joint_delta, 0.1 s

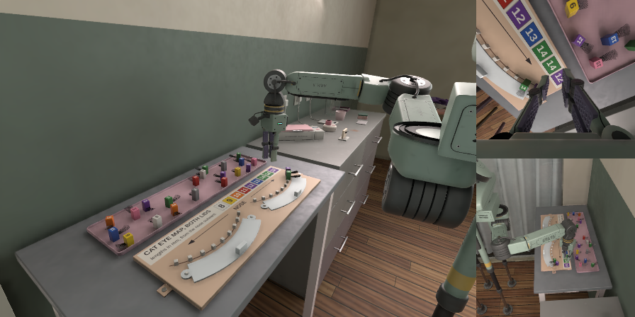R joints 81 107 -83 104 -71 93 -35, 653 -216 66, -1 1 -100, 86 -51 -1, 24. Torso joints 556. Base. Camera 243 509 391, 56 -74 -38, -79 -61 1

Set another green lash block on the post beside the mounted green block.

R458521464438505480702500 B500500500
